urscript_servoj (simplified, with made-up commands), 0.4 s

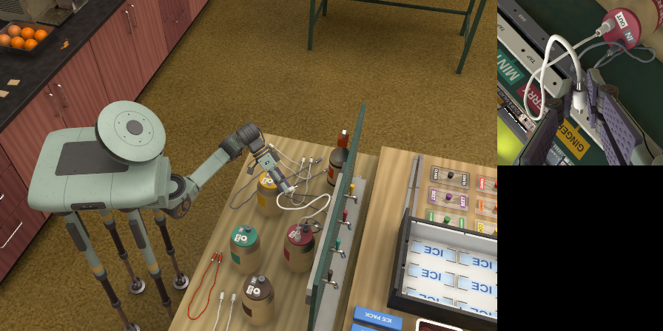R joints -49 93 34 111 81 92 101, 675 -98 413, 52 -58 -63, 2 74 -67, 16. Torso joints 539. Base. Camera 550 -1235 1822, 0 67 -75, 100 -4 -4
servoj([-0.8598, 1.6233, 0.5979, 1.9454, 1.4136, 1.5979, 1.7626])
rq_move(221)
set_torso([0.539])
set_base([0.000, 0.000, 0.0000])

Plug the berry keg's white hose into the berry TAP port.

servoj([-0.5962, 1.7574, 0.7502, 1.4394, 1.2120, 1.7701, 2.2779])
rq_move(255)
